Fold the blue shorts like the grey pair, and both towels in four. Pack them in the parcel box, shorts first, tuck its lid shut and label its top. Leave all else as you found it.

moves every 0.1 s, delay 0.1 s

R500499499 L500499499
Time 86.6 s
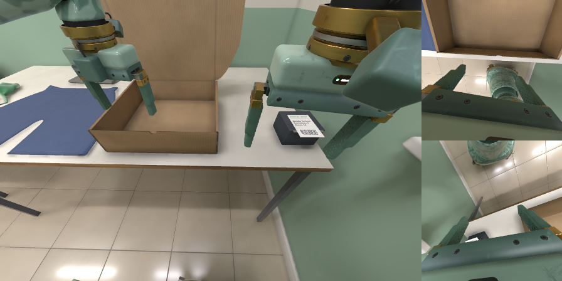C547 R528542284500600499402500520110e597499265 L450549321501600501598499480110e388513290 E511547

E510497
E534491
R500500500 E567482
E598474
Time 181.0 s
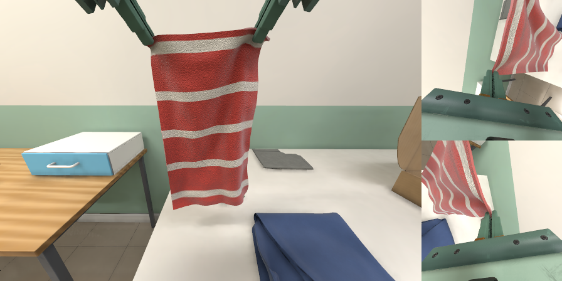C520 R520477330480557579499419558003e584490265 L469477330519557580500581442003e410498273 E500520

hold
hold
hold
hold
R490505512 L490505512499500500500
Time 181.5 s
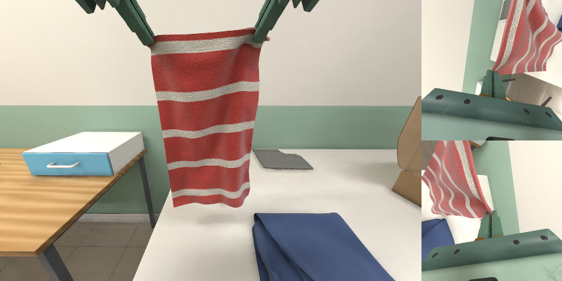C520 R520477330480557579499419558003e584490265 L469477330519557580500581442003e410498273 E500520

R479511525499500500500 L480510525
R474514530498500500500 L475514530498500499500
R476513526498500500500 L477513525498500500500
R479511519499500501500 L481512519
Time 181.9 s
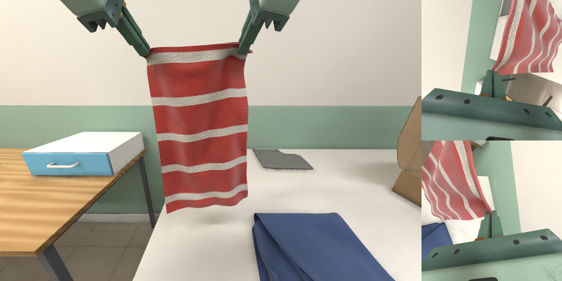C520 R513482338480560578499420561003e577492270 L462482338520559578500580440003e408503275 E500520

R481512517499500501500 L482512517499500500500
R482514516499500500500 L483514516498500500500
R483514513499500500500 L484514513498499500500
R487513509498500500500 L487513509498499500500
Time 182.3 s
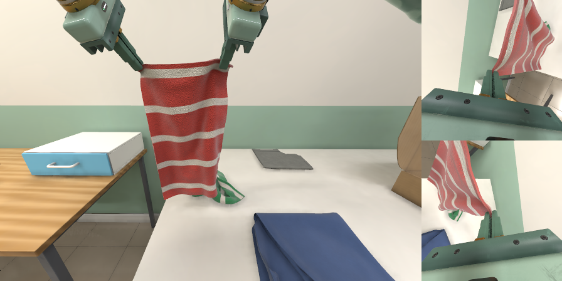C520 R504488347480562576499422563003e568494275 L454488347520561576500578437003e404509278 E500520

R490513506498500500500 L490513506498500500500
R493514504498500500500 L493514504498500500500
R495514501498500500500 L496515502498500500500
R498514497498500500500 L498515497497500500500
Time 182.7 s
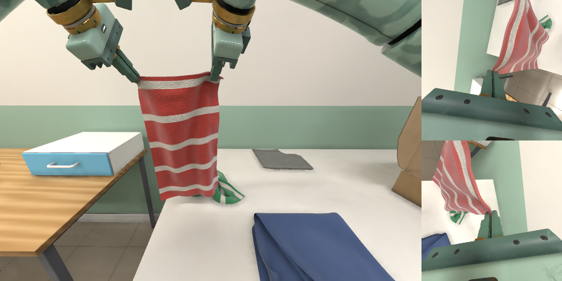C520 R499494351480564574499424565003e563497278 L449494350519564575501576435003e401513279 E500520

R500515493497500500500 L500515493496500500500
R500516489496500500500 L501515489496500500500
R500516485495500500500 L500516485496500500500
R500516481495500500500 L499516481495500500500
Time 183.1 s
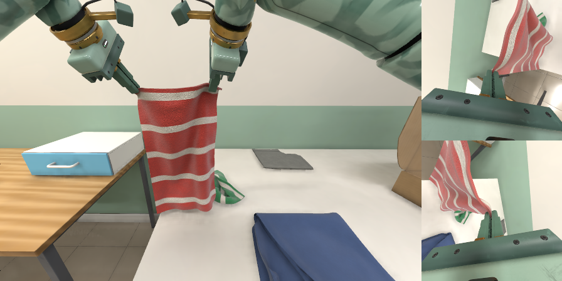C520 R499501348480567571499427568003e566499279 L448501348519567572501573431003e398516279 E500520

R500516479496500500500 L500516478495500500500
R501516478496500500500 L501516477495501500500
R500516477495500500500 L500516477495501500500
R500516478495500500500 L500516478495500500500
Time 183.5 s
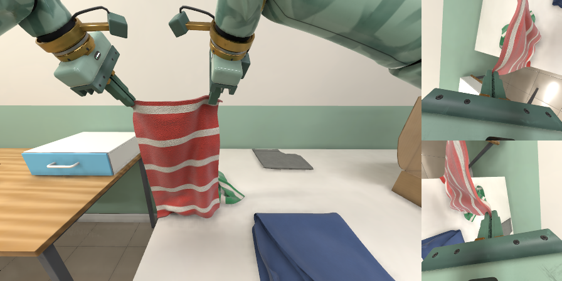C520 R499508340480571568499431572003e571500279 L448508340519571567500569427003e392518275 E500520

R500516479495500500500 L500516479495500500500
R500516480495500500500 L500515480495500500500
R500516480495499500500 L500515480495500500500
R500515480495500500500 L500515480495500500500
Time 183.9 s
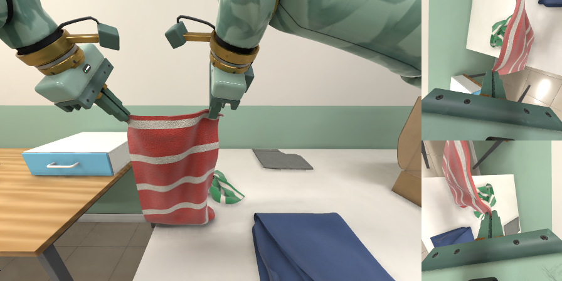C520 R499516331480575563499436577003e575501279 L448516331519575563501564423003e387519272 E500520

R500515480495500500500 L500515480495500500500
R500515480495500500500 L500515480495500500500
R500515480495500500500 L500515480495500500500
R500515480495500500500e503507504 L500515480495500500500
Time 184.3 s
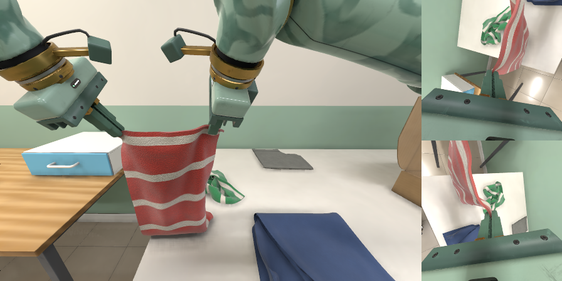C520 R499522322480579557499441581003e578502280 L449523322520579558501559419003e383520268 E500520

R500515480495500500500 L500515479495500500500
R500515480495500500500 L500515480495500500500
R500515480495500500500 L500514480495500500500
R500515481495500500500 L500514480495501500500
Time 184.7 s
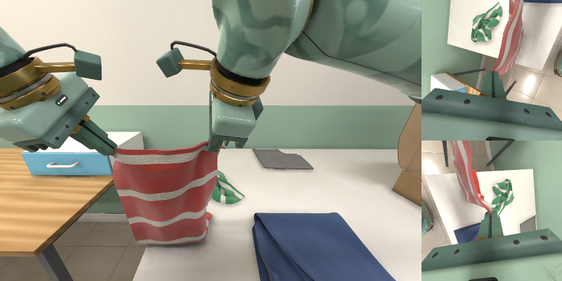C520 R499528315480583553499446584003e579505281 L448528314519583553501554416003e380521264 E500520

R500514481495500500500 L501514481495501500500
R500514481495500500500 L500514482495500500500
R500514481495500500500 L500514481494500500500
R500514482494500500500 L500514481494500500500
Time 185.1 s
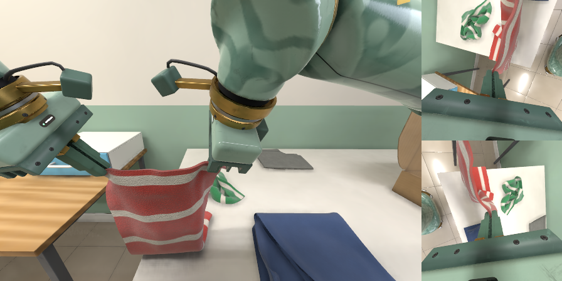C520 R499536306480586546500453588003e580507282 L449536305520586547501547412003e377523261 E500520

R500514482494499500500 L500514482494500500500
R500514482494499500500 L500514482494500500500
R500514482494500500500 L500514482494500500500
R500514482494500500500 L500513482494500500500
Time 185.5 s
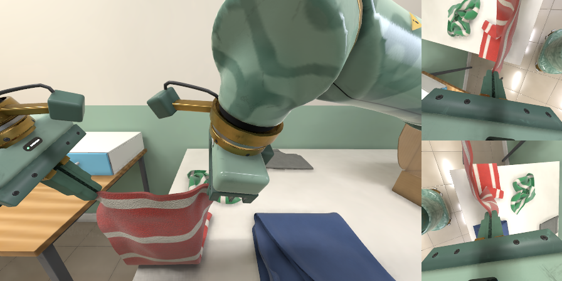C520 R499542298480590539499460592003e580510284 L449542298520590539501540408003e375524259 E500520

R500514482494500500500 L500513482494500500500
R500513483494500500500 L500513482494500500500
R500513483494500500500 L500513483494500500500
R500513483494500500500 L500513483494500500500
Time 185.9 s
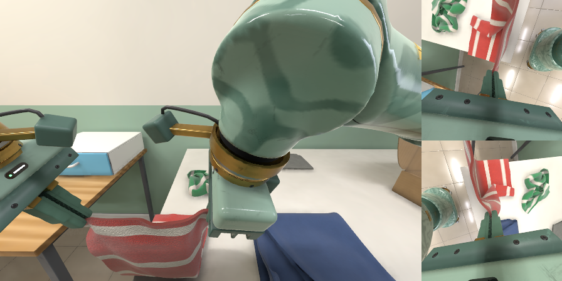C520 R499547291480593532499467594003e580513286 L449547291520592533501533406003e373525257 E500520

R500513484494500500500 L500512484494500500500
R500508490 L500507490
R500502496
hold
